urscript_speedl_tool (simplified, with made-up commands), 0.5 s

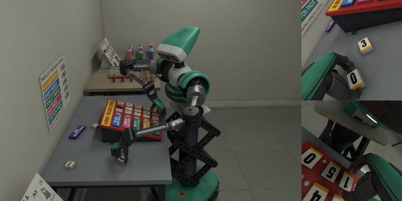R 23 906 1785, -26 97 -2, 97 26 2, 51, tips 14 13 125, 24 78 125, 6 79 126, -10 42 57, -22 41 51. L -174 946 1349, 1 100 0, 68 -1 -74, 44, tips 15 -16 125, 24 -75 125, 7 -75 126, -10 -40 66, -21 -39 60. Base. Camera 967, -1 41 91, 100 2 0

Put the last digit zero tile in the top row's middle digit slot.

right: speedl(in_tool([0.061, -0.086, -0.053, -0.05, 0.01, 0.41]), a=5)
right: rq_move(106)
right: set_thumb([0.002, -0.003, 0.000])
right: set_index([0.000, 0.008, 0.000])
right: set_middle([0.000, 0.005, -0.002])
right: set_ring([0.000, 0.000, 0.010])
right: set_little([0.000, -0.001, 0.011])
left: speedl(in_tool([0.000, 0.000, -0.014, 0.00, 0.00, 0.00]), a=5)
left: rq_move(186)
left: set_thumb([0.002, -0.033, -0.008])
left: set_index([-0.003, 0.013, -0.004])
left: set_middle([-0.002, 0.016, -0.006])
left: set_ring([0.000, 0.000, -0.005])
left: set_little([0.002, 0.000, -0.006])
set_base([0.000, 0.000, 0.000])
